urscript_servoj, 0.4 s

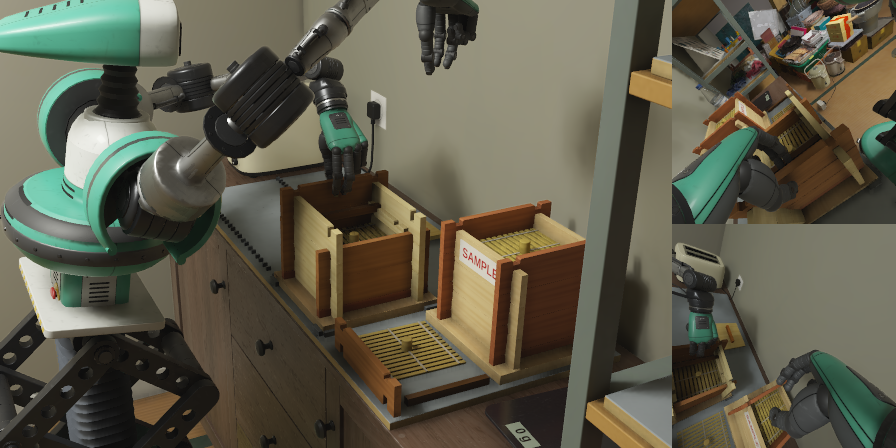R joints -11 134 51 77 136 -80 -10, 497 -248 496, 0 1 -100, 82 57 0, 31, tips 15 24 124, 24 70 125, 6 69 125, -10 40 66, -21 39 59. L joints 95 39 -73 102 110 -73 -32, 452 14 208, -2 0 -100, 6 100 -1, 25, tips 15 -27 125, 23 -67 126, 6 -66 125, -10 -40 66, -21 -39 59. Torso joints 215. Base. Camera -234 -1419 842, 39 82 -41, 90 -43 0
servoj([-0.1963, 2.3332, 0.8886, 1.3485, 2.3744, -1.3916, -0.1715]) # right
rq_move(173) # right
set_thumb([0.015, 0.024, 0.124]) # right
set_index([0.024, 0.070, 0.125]) # right
set_middle([0.006, 0.069, 0.125]) # right
set_ring([-0.010, 0.040, 0.066]) # right
set_little([-0.021, 0.039, 0.059]) # right
servoj([1.6522, 0.6865, -1.2762, 1.7729, 1.9146, -1.2729, -0.5557]) # left
rq_move(190) # left
set_thumb([0.015, -0.027, 0.125]) # left
set_index([0.023, -0.067, 0.126]) # left
set_middle([0.006, -0.066, 0.125]) # left
set_ring([-0.010, -0.040, 0.066]) # left
set_little([-0.021, -0.039, 0.059]) # left
set_torso([0.215])
set_base([0.000, 0.000, 0.0000])

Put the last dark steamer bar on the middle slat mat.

servoj([-0.1966, 2.1900, 0.8749, 1.4336, 2.3542, -1.4070, -0.3078]) # right
rq_move(172) # right
set_ring([-0.010, 0.040, 0.065]) # right
servoj([1.6738, 0.6787, -1.2590, 1.7646, 1.9295, -1.2982, -0.5415]) # left
rq_move(183) # left
set_thumb([0.015, -0.025, 0.125]) # left
set_middle([0.006, -0.068, 0.125]) # left
set_base([0.000, 0.000, -0.0001])
